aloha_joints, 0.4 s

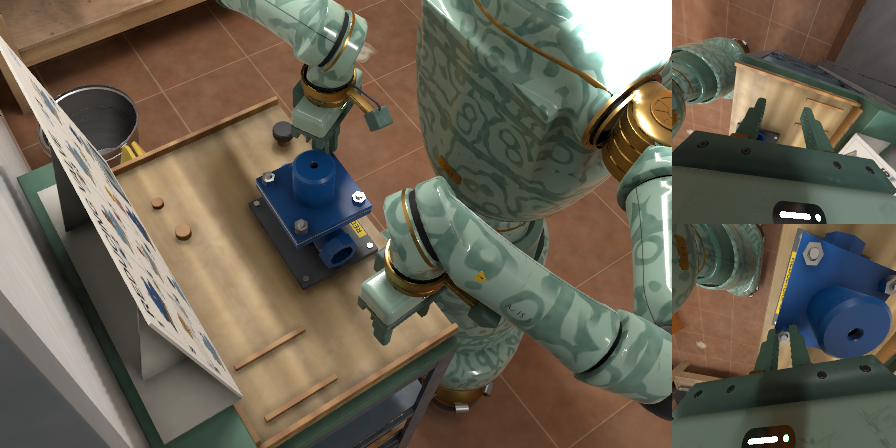R joints 104 21 -76 116 -127 128 112, 388 -44 131, -1 0 -100, 88 47 -1, 16. L joints 103 50 -71 110 153 -141 -149, 465 238 161, 0 1 -100, 100 9 0, 50. Torso joints 257. Base. Camera 742 456 898, -33 -42 -84, -83 55 4
[1.805, 0.865, -1.244, 1.917, 2.666, -2.453, -2.597, 0.45, 1.807, 0.362, -1.328, 2.017, -2.215, 2.239, 1.958, 0.15, 0.257, 0.000, 0.000, 0.000]

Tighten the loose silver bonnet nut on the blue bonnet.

[1.806, 0.864, -1.245, 1.916, 2.667, -2.454, -2.596, 0.45, 1.712, 0.334, -1.231, 2.016, -2.399, 2.420, 2.766, 0.25, 0.257, 0.000, 0.000, -0.001]
